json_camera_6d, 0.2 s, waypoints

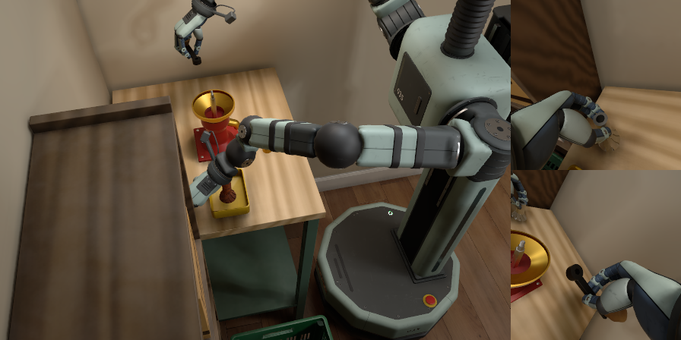R -173 -319 1269, 2 62 78, -92 32 -24, 9, tips 13 28 104, 19 49 106, 6 49 105, -8 36 47. L -176 67 1174, -47 29 83, 52 -67 53, 18, tips 13 -23 104, 20 -54 105, 5 -54 105, -9 -34 49. Base. Camera 1833, -2 -62 -78
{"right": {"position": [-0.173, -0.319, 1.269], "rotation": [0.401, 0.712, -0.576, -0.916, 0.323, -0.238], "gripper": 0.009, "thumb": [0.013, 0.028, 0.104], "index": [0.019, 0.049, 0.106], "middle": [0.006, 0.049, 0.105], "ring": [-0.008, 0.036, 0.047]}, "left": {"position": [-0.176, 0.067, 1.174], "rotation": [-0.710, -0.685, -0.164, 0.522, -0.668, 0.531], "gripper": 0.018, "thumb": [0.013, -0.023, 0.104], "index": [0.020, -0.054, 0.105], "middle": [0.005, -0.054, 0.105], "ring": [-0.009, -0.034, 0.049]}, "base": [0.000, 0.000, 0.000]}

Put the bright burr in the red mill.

{"right": {"position": [-0.173, -0.320, 1.269], "rotation": [0.398, 0.714, -0.577, -0.917, 0.319, -0.238], "gripper": 0.000, "thumb": [0.015, 0.049, 0.096], "index": [0.018, 0.037, 0.100], "middle": [0.005, 0.040, 0.101], "ring": [-0.008, 0.035, 0.047]}, "left": {"position": [-0.171, 0.012, 1.138], "rotation": [-0.655, -0.746, -0.121, 0.613, -0.618, 0.492], "gripper": 0.003, "thumb": [0.013, -0.035, 0.101], "index": [0.019, -0.048, 0.104], "middle": [0.005, -0.049, 0.103], "ring": [-0.009, -0.035, 0.048]}, "base": [0.000, 0.000, 0.000]}
